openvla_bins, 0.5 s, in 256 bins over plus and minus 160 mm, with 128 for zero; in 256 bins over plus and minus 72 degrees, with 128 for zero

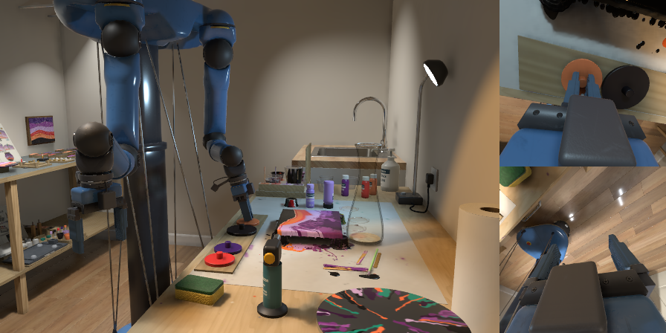R -329 163 878, 1 99 15, -60 13 -79, 94. L -5 178 1417, 26 96 11, -16 16 -98, 16. Base. Camera 426, -1 -99 -15

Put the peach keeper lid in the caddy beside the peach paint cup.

128 128 128 128 128 128 255 130 111 128 128 127 128 0 128 128 128
